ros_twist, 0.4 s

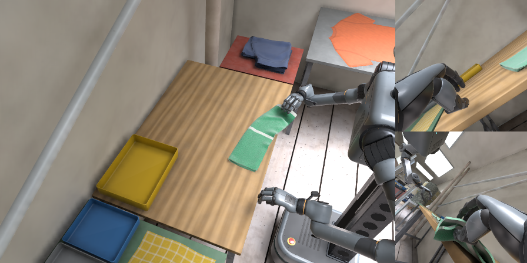R 403 -285 43, 26 83 -48, 14 46 88, 26, tips 17 25 123, 25 68 125, 6 68 124, -14 68 121. L 352 296 82, 65 3 -76, -76 -3 -65, 25, tips 17 -26 123, 25 -68 124, 6 -68 124, -14 -67 121. Base. Camera 326 991 1234, 29 -59 -75, -90 -43 0

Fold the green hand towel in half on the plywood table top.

right_twist: {linear: {x: 0.000, y: -0.005, z: 0.015}, angular: {x: 0.03, y: -0.01, z: 0.00}}
right_gripper: {position: 0.026}
right_thumb: {thumb_x: 0.000, thumb_y: 0.000, thumb_z: 0.000}
right_index: {index_x: 0.000, index_y: 0.000, index_z: 0.000}
right_middle: {middle_x: 0.000, middle_y: 0.000, middle_z: 0.000}
right_ring: {ring_x: 0.000, ring_y: 0.000, ring_z: 0.000}
left_twist: {linear: {x: 0.000, y: 0.000, z: 0.000}, angular: {x: 0.00, y: 0.00, z: 0.00}}
left_gripper: {position: 0.025}
left_thumb: {thumb_x: 0.000, thumb_y: 0.000, thumb_z: 0.000}
left_index: {index_x: 0.000, index_y: 0.000, index_z: 0.000}
left_middle: {middle_x: 0.000, middle_y: 0.000, middle_z: 0.000}
left_ring: {ring_x: 0.000, ring_y: 0.000, ring_z: 0.000}
cmd_vel: {linear: {x: 0.000, y: 0.000}, angular: {z: 0.000}}
